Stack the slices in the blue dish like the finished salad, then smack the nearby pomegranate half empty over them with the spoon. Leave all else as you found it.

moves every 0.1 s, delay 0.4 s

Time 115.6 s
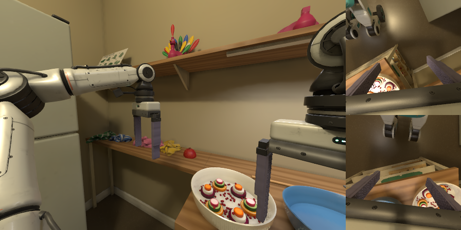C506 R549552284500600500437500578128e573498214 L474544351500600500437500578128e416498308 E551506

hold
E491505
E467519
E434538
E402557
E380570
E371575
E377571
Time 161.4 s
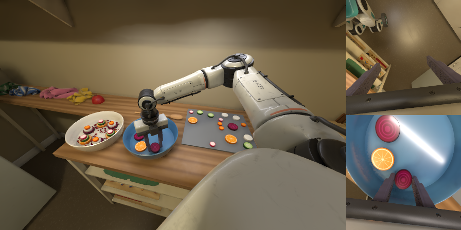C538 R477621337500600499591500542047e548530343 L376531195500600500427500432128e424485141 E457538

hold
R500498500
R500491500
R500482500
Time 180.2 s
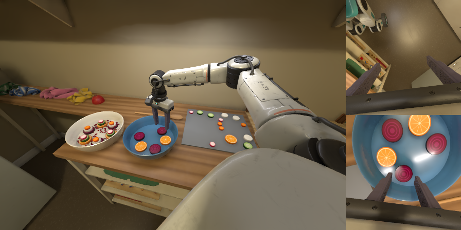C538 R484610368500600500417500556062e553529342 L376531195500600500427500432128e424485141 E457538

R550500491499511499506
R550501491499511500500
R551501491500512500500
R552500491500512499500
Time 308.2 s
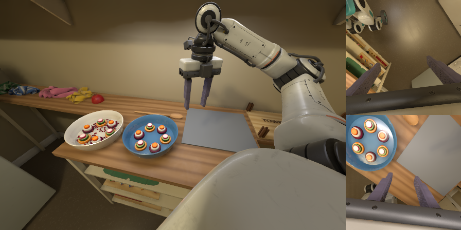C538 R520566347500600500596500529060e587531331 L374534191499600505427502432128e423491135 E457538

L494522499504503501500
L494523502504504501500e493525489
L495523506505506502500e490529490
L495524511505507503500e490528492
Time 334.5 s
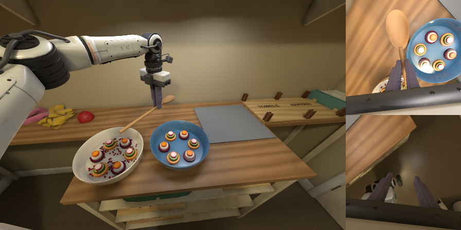C538 R609566275500600500576500435060e632529210 L481581368500600500581500441011e430516312 E515538

R500500499500501500500 L502500500
hold
L500500500
hold
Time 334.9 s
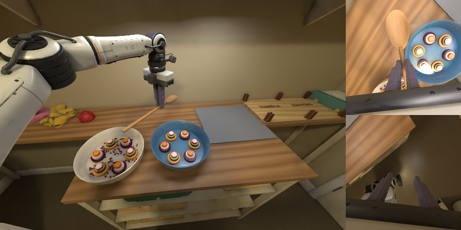C538 R610566273500600500576500435060e632530208 L483580368500600500580500440011e433517313 E515538

hold
R491501503501499503497 L496499495500495500500
R480502507502497506496 L491497489500490500500
R465502512503496510500 L484495481500483500500
R453502516504494513500 L478495475499476500500
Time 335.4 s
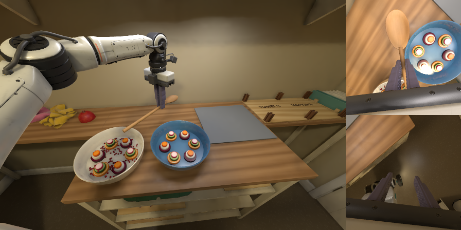C538 R610566273500600500575500434060e632530208 L484581368500600500579500439011e433517313 E515538

R448503517504493515500 L475495471499473500500
R447503518505493516497 L475494470499473500500
R447503518505493516500 L476493471499473500500
R447502518505493516497e498498514 L477494473499475500500
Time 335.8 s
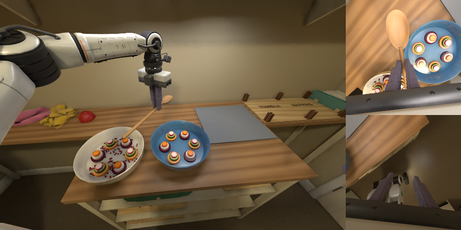C538 R599567277489599504578511438056e632530210 L479579362500600501590501457011e426514311 E515538

R446502518505494517500 L482496479499480500500
R447502518505494517500 L489497486499487500500
R448502518505493516500 L495499494499494501500
R447501518505493516497 L498500498
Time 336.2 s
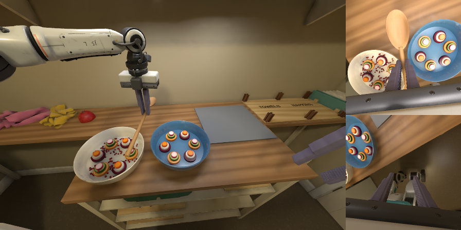C538 R575568285466594507579533448050e632530216 L468577349500600501600500497011e409511305 E515538

R447501518505493517496
R448501518506493517500e494507523
R448501518506494516500e492510526
R448500518505494516497e490515529
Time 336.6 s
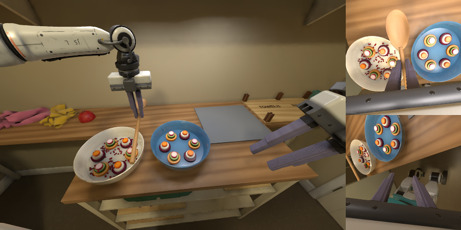C538 R552569293443582509573555459047e630531224 L464576344500600500599500513011e402510301 E515538

R448500517505494517496
R449501517506494516500
R449500517506493516500
R449500517505493516500
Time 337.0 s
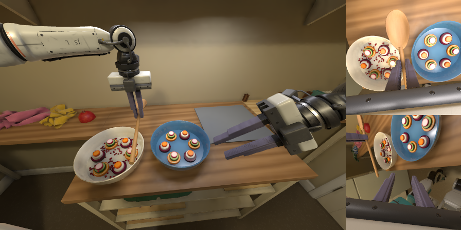C538 R528569300424565507561574471043e627535236 L464576344500600500599500513011e402510301 E515538

R452502515505494516500
R457503512505494516500
R465505506505494516500
R471507500505494516500
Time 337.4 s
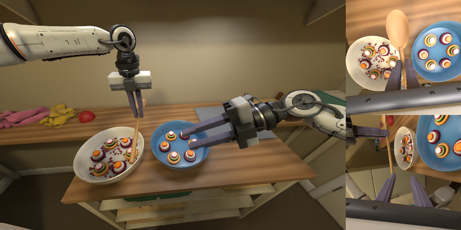C538 R505569307410544502543588482042e620544251 L464576344500600500599500513011e402510301 E515538

R476508497505494516500
R479508496505494515500
R484507496504496512500
R490505497502497508500
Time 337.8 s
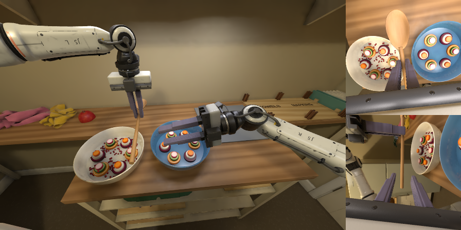C538 R488571311403522494522597492042e608560262 L464576344500600500599500513011e402510301 E515538

R496502499501499504500
hold
R500500500
hold
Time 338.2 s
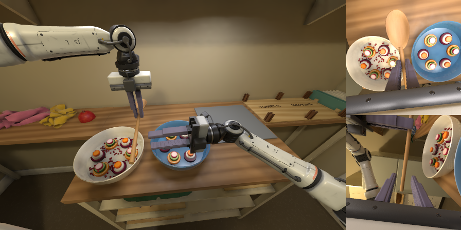C538 R480574310401502487502600499042e598576263 L464576344500600500599500513011e402510301 E515538

hold
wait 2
R500501499
hold
hold
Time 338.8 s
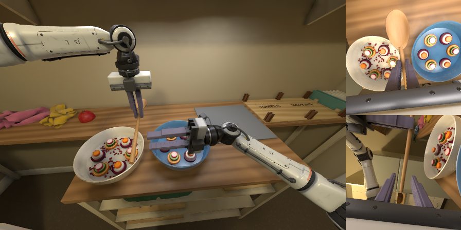C538 R479574310401500487500600500042e596578262 L464576344500600500599500513011e402510301 E515538

hold
R494500499500499500500
R486500498
R477500497
R473499496
R477499497
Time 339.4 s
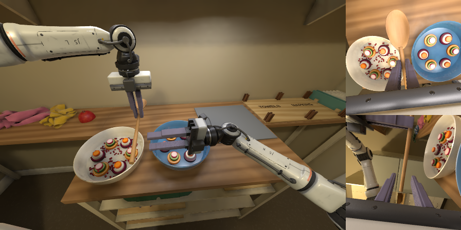C538 R479574309401500487500600500042e596578262 L464576344500600500599500513011e402510301 E515538

R483500498
R491500499
hold
hold
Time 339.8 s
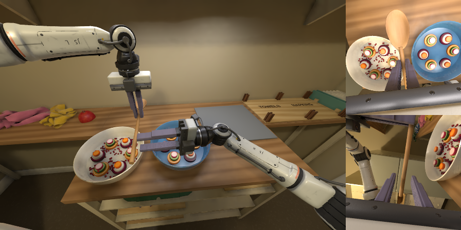C538 R470574308401500486500600500042e591579266 L464576344500600500599500513011e402510301 E515538

R501500500500500500460
R500500500500500500460
R500500500500500500460
hold
R500500500500500500475
hold
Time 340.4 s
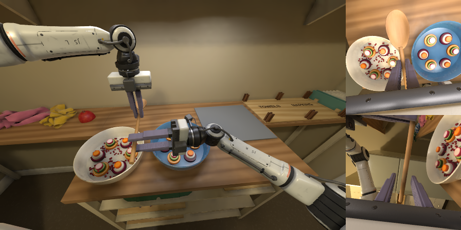C538 R465574308401500486500600500042e588579267 L464576344500600500599500513011e402510301 E515538

hold
hold
hold
hold
